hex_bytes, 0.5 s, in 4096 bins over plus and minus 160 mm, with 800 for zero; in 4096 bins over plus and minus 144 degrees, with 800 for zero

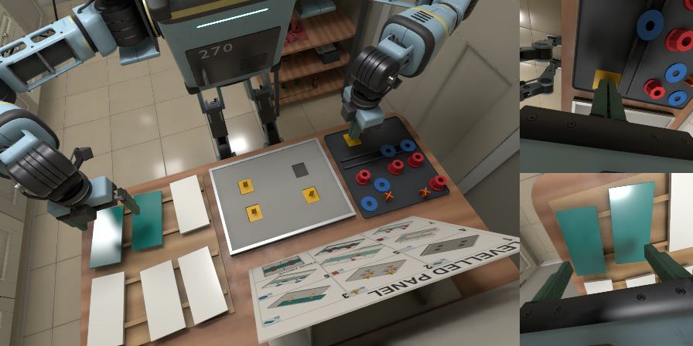R -384 593 243, 1 100 -1, 96 0 29, 110. L 202 628 473, 0 100 -1, 28 -1 -96, 1. Base. Camera 701, -6 86 50, 100 7 0

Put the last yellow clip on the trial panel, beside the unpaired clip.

80080080080080080000022D9188658017FB7F9FED800800800
